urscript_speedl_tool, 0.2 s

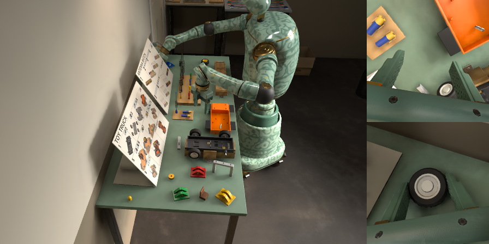R -216 1000 1706, -61 71 -36, -51 0 86, 55. L 90 894 1120, 0 100 0, 64 0 -77, 71. Base. Camera 1017, 0 66 75, 100 0 0

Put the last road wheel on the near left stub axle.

speedl(in_tool([0.065, -0.015, -0.102, 0.00, 0.00, 0.00]), a=5) # right
rq_move(151) # right
speedl(in_tool([0.000, 0.000, 0.000, 0.00, 0.00, 0.00]), a=5) # left
rq_move(91) # left
set_base([0.000, 0.000, 0.00])
